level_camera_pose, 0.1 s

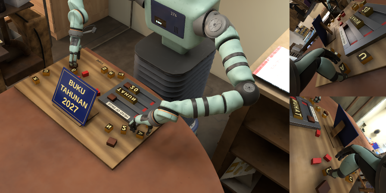R -244 932 1133, 0 100 0, -18 0 -98, 42, tips 13 12 105, 17 67 106, 4 67 105. L 69 978 773, 0 100 0, 94 0 -34, 42, tips 13 -12 104, 18 -66 105, 4 -67 105. Base. Camera 1771, 6 71 70, 100 -9 0
R439733533500600500482500402042t500500500i500500500m500500500 L517745443500600500594500466042t500500500i500500500m500500500 B500500500

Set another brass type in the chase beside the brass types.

R439733533500600500482500402043 L517745443500600500594500466037t500494500i500505500m500505500
